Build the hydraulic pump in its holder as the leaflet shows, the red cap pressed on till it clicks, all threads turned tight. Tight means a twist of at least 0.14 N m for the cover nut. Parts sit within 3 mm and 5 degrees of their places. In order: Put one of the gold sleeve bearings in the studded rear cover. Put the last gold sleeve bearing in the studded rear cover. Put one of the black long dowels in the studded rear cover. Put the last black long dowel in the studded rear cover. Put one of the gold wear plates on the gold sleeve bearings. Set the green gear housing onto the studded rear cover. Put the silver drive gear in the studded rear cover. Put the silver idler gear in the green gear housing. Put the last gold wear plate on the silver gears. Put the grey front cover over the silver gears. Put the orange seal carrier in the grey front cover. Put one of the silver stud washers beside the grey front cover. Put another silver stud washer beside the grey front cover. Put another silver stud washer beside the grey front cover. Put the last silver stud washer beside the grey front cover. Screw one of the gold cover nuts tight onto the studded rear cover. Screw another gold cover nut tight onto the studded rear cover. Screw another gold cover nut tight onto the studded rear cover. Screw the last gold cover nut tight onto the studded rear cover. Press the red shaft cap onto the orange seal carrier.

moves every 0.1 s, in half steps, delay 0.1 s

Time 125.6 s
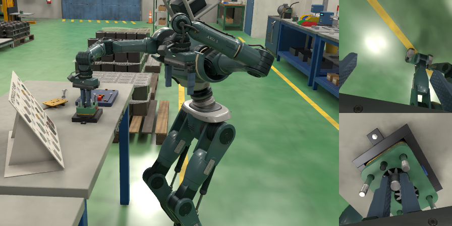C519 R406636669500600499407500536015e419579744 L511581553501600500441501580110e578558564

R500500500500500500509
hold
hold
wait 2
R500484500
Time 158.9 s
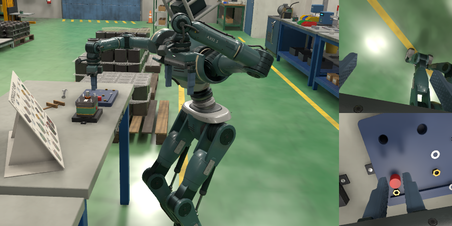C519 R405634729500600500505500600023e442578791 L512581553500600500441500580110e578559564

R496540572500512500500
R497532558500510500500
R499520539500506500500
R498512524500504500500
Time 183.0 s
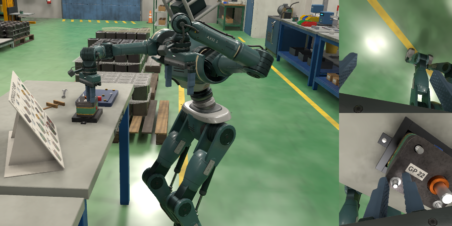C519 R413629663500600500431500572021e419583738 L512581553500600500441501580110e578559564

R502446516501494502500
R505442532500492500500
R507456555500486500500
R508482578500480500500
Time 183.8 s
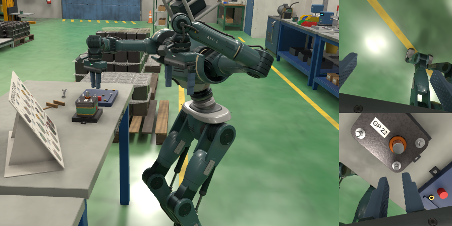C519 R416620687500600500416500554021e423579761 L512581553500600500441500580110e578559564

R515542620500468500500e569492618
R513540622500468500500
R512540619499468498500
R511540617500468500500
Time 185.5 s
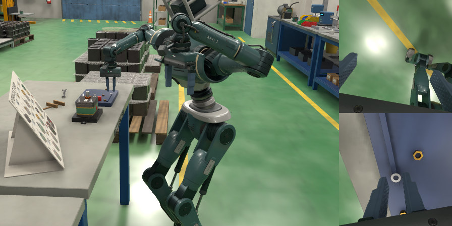C519 R422641751500600500400500497024e468567808 L512581553500600500441501580110e578558564

R501512502
R499516503
R499516503
R501512502
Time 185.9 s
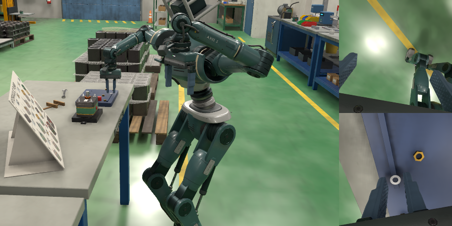C519 R422644752500600500400500497024e468568808 L512581553500600500441501580110e578559564

R500508500
R500502500
hold
R500500500500502500497
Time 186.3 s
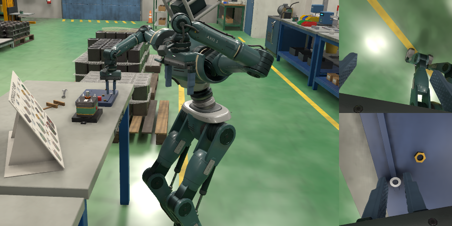C519 R422645752500600500400500497024e468568808 L511581553500600500441501580110e578559564

R500500500500502500496
R500500500500500500500
R500500500500500500497
hold
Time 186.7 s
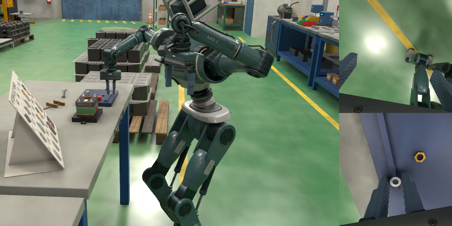C519 R422645752500600500400500498017e468568808 L512581553500600500441501580110e578559564

R500500500500500500497
hold
hold
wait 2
R497488492
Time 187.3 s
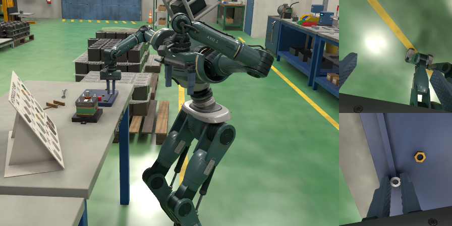C519 R422645752500600500400500498016e468568808 L512581553500600500441501580110e578559564

R496474482500498500500
R491456463500496500500
R486444443500496500500
R478446421500494500500
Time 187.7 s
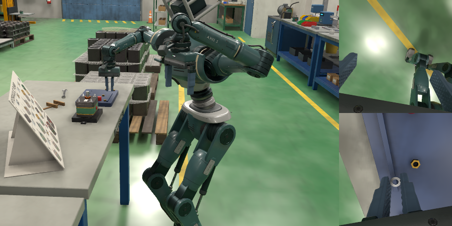C519 R421638746499600500400499496016e465569807 L512581553500600500441501580110e578559564

R474454401502492499500
R470462390502492499500
R468468386500492500500e400522414
R470468385500492500500e410518407
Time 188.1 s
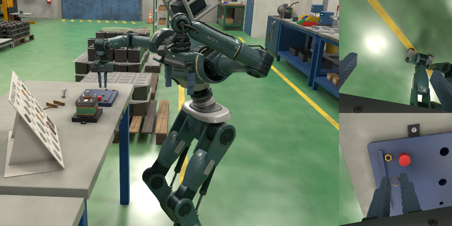C519 R415628723500600500400500491016e446576796 L511581553501600500441501580110e578559564

R470466385501492502500e419514397
R470470383500490500500e429506394
R470468383498490501500e440498385
R469466382499492503500e451492386
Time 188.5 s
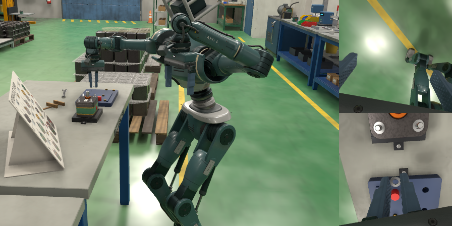C519 R408622698500600500401500484016e428579773 L512581553501600500441501580110e578559564

R470470383499492503500e463488382
R473480393500492500500e475492392
R475488405500492500500
R480506426499494503500
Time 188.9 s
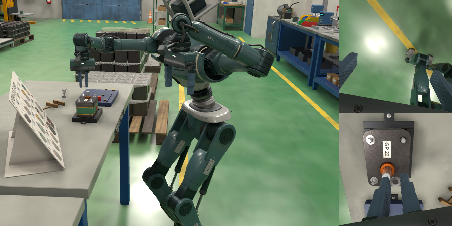C519 R402616673501600500402501479016e419577748 L512581553501600500441501580110e578558564

R485518446
R492532471498498501500
R496536489
R497528497
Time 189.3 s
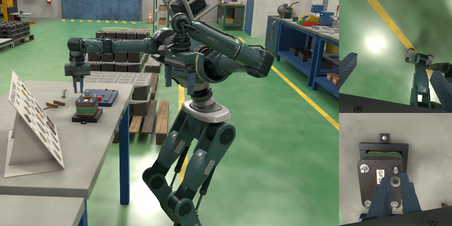C519 R399620663500600500403500476016e418577735 L512581553500600500441501580110e578558564

R500518500
R500508500
hold
hold
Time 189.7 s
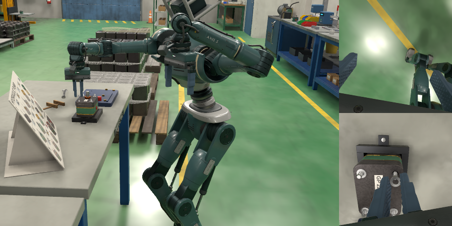C519 R399624663500600500403500476016e418579735 L512581553500600500441501580110e578558564

hold
R500502500
R500506500
R500510500
R500512500
R502512499
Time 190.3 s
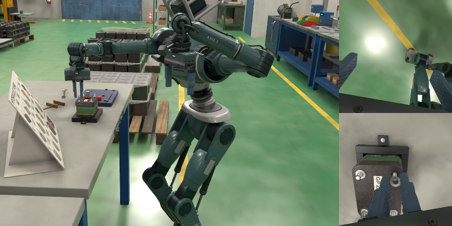C519 R399625663500600500403500476016e418580736 L512581553500600500441501580110e578558564

R502510499
R500512500
R500516500
R500514500
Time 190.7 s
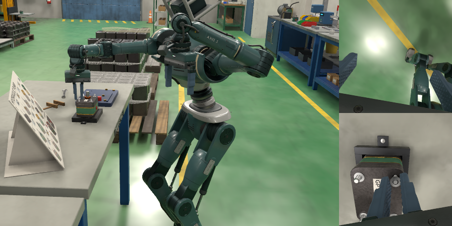C519 R399627663500600500403500476016e419581736 L512581553500600500441501580110e578558564

R500508500
R498504501
hold
hold
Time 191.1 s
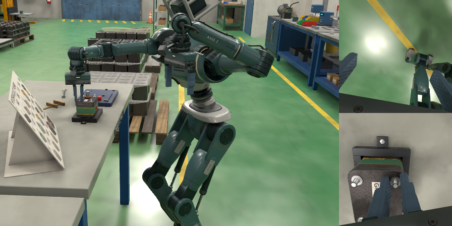C519 R399629663500600500403500476016e419582736 L512581553500600500441501580110e578558564

R500500500500500500506
hold
hold
hold
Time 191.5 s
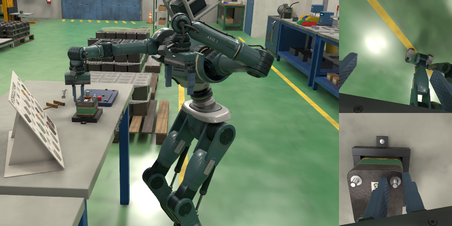C519 R399630663500600500403500476022e419582736 L512581553500600500441501580110e578558564

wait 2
R500482500
R501462502
R503440509500496500500
R504430522500492500500
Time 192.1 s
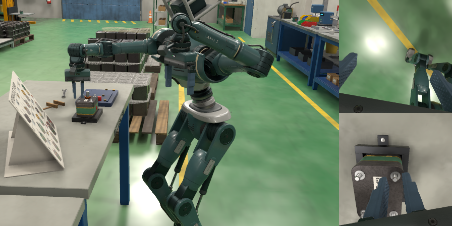C519 R399624664500600500403500476022e419580736 L512581553501600500441501580110e578558564

R506444542500486500500
R510470564500478500500
R513504586500470500500
R517530602501464497500
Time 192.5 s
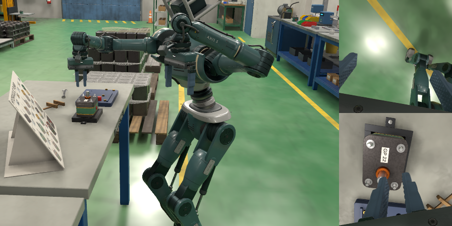C519 R401614675499600499407499463022e419576744 L512581553500600500441500580110e578558564

R518542610501460497500
R520546616500460500500
R520548616500460500500
R520548616502458499500
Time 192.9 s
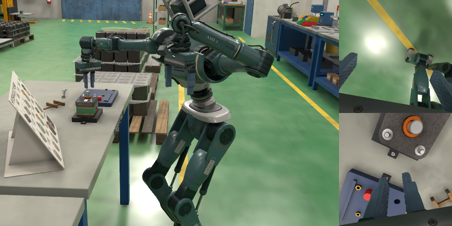C519 R405623699499600499422499437022e425579768 L511581553500600500441500580110e578558564

R519548614501458497500
R518548612499460498500
R517546609500462500500
R516542600500464500500
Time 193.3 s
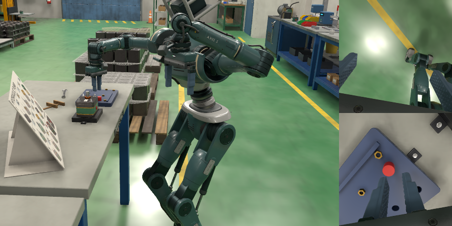C519 R409634725500600499445499416022e441578791 L512581553500600500441500580110e578558564

R515534586500470500500
R511526566500476500500
R507518544500484500500
R504512528502490499500
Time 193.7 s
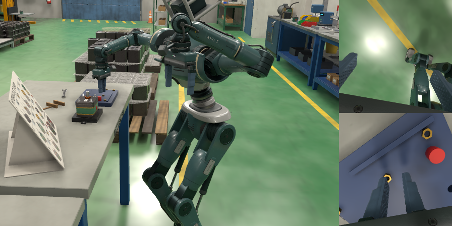C519 R412641742500600499465499407022e455573802 L512581553500600500441500580110e578558564

hold
hold
R500500500
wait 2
R500504500
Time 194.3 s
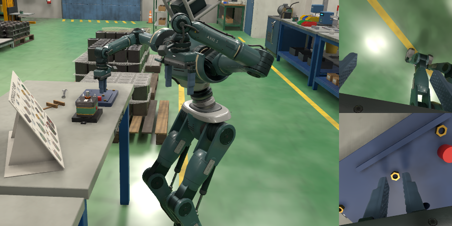C519 R413642745500600500467500406022e458572803 L512581553500600500441501580110e578558564

R500510500500498500500
R500516500500496500500
R500518500500496500500
R502516499500496500500
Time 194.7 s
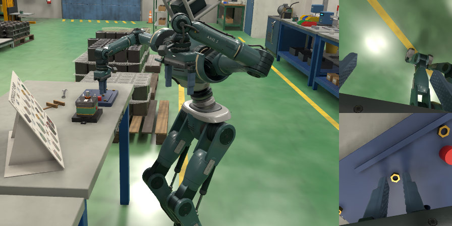C519 R413644745500600500469500405022e457572803 L512581553500600500441501580110e578558564

R501512502
hold
R500502500
R500500500498500501479
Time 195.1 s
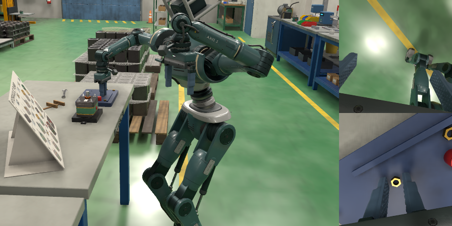C519 R413647745500600500471500404022e457573803 L512581553500600500441501580110e578558564

hold
hold
hold
hold
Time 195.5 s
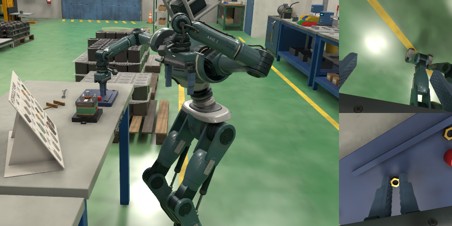C519 R413647745500600499471499404012e457573803 L512581553501600500441501580110e578558564

hold
R499488492500496500500
R496474482500490500500
R491456463500480500500
R488444443502470499500
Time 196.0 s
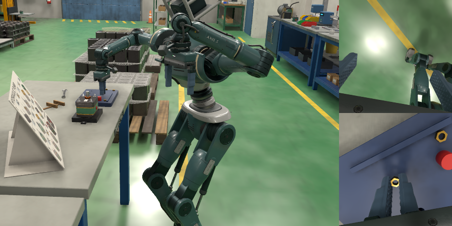C519 R412643742500600499476499403012e456573803 L512581553500600500441501580110e578558564

R483446421502456499500
R478454402500446500500
R476462390500440500500e417518421
R476466383500438500500
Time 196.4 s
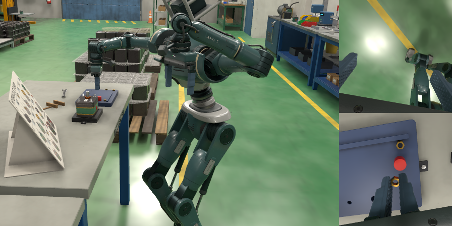C519 R408631723500600500511500401012e444578793 L512581553501600500441501580110e578558564

R476466383500438500500
R477468385498438501500
R478472395499444503500
R481480409499452503500
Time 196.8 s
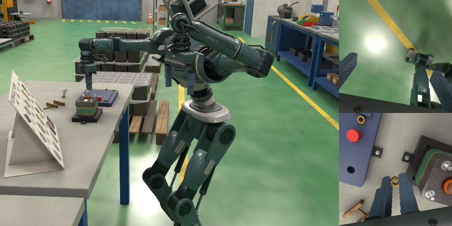C519 R403624698501600500555499417012e427580771 L511581553501600500441501580110e578558564

R486488431500462500500
R490496453500474500500
R493504475498486501500
R497508491498494501500
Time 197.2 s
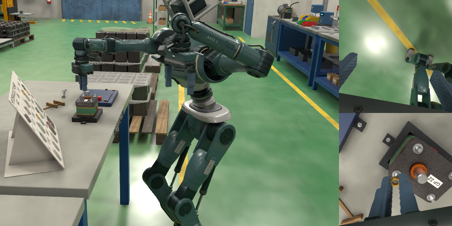C519 R400622684501600500575500433012e421580756 L512581553501600500441501580110e578558564

R499506498
hold
hold
R500502500
R500506500
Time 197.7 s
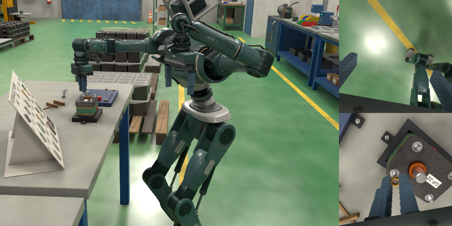C519 R400623683500600500576499435012e421580755 L512581553500600500441501580110e578558564

R500510500
R500514500
R500516500
R500516500
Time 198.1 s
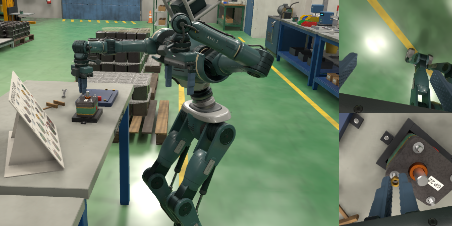C519 R400626683500600500575499434012e421581755 L512581553500600500441501580110e578558564

R500512500
R500508500
hold
hold
R499502498500548500500
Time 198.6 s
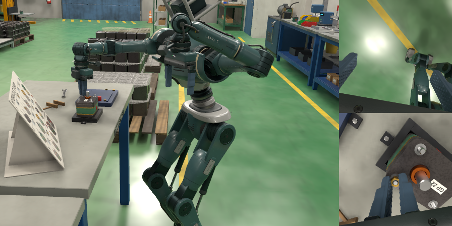C519 R400628683500600500575499434012e421582755 L512581553500600500441501580110e578558564

R499502498500596500500
R499502498500612500500
R500502500500614500500e499500498
R500502500500614500500
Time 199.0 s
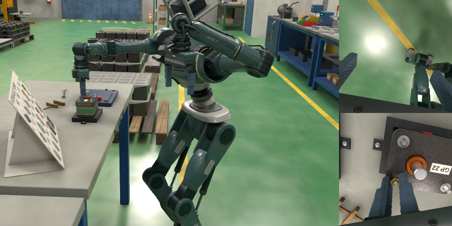C519 R400628683500600500528500404012e421583755 L512581553500600500441501580110e578558564

R499502498500612500500
R499502498500614500500
R500502500500614500500
R500502500500614500500
